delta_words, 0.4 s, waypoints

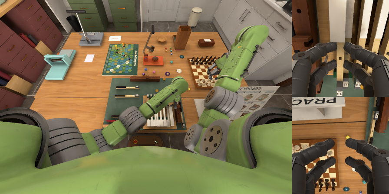R 438 503 408, 0 100 0, -100 0 1, 17, tips 18 -17 146, 18 17 147, -18 16 147, -18 -16 147. L 180 693 294, 0 100 -1, -100 0 0, 7, tips 18 11 146, 18 -12 146, -18 -11 146, -18 11 146. Base. Head 0 63. Camera 1565, 0 89 45, 100 0 0

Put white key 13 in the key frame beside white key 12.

R right 0 open 1t500500500i500500500m500500500r500500500 L down 7 tipaway 1 close 7t500483492i500523488m500525487r500476487 B500500500 E500499
